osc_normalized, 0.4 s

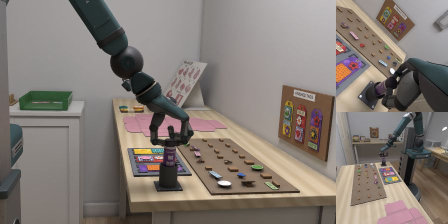R 79 -462 97, 0 0 -100, 2 -100 0, 13, tips 17 26 107, 18 66 107, 6 44 68. Base. Camera -810 -296 343, 97 -17 -17, -16 -99 4

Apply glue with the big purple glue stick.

[-0.001, -0.001, 0.111, 0.000, 0.000, 0.000, 1.00, 0.000, 0.000, 0.000, 0.000, 0.000, 0.000, 0.000, 0.000, -0.018, 0.000, 0.000, 0.000]
